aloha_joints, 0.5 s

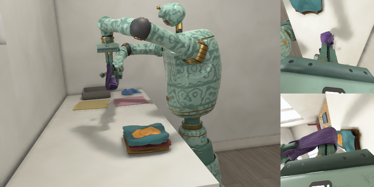R joints 102 33 -111 110 6 0 167, 477 59 1062, 21 92 -32, 0 -33 -94, 3. L joints 121 22 -94 88 -108 118 103, 481 82 1160, 0 0 -100, 97 -25 0, 5. Torso joints 332. Base. Camera 506 1372 1282, -13 -97 -22, -99 15 -6
[2.109, 0.388, -1.642, 1.543, -1.885, 2.051, 1.791, 0.04, 1.782, 0.581, -1.943, 1.923, 0.112, 0.006, 2.909, 0.03, 0.332, 0.000, 0.000, 0.000]

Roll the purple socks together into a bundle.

[2.094, 0.391, -1.643, 1.553, -1.891, 2.037, 1.806, 0.00, 1.779, 0.582, -1.941, 1.922, 0.328, 0.008, 3.036, 0.00, 0.332, 0.000, 0.000, 0.000]
